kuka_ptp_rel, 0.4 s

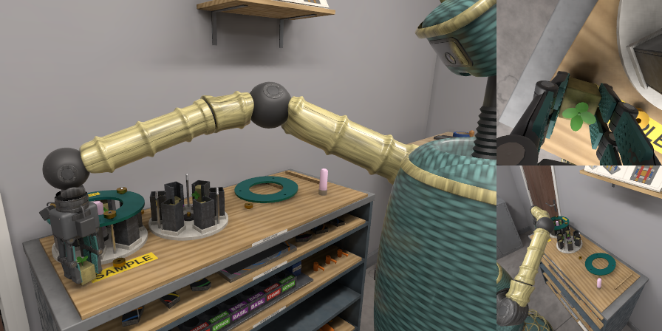R joints 117 -15 61 62 -49 -75 -117, 746 357 928, 0 0 -100, 3 -100 0, 35. Torso joints 511. Base. Camera 46 690 1362, 56 -78 -28, -81 -59 0

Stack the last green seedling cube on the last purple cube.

PTP_REL {A1 4.57, A2 8.69, A3 2.15, A4 14.37, A5 -1.96, A6 2.07, A7 -1.01}
GRIP(31.6)
SET_torso({t1 -1.3})
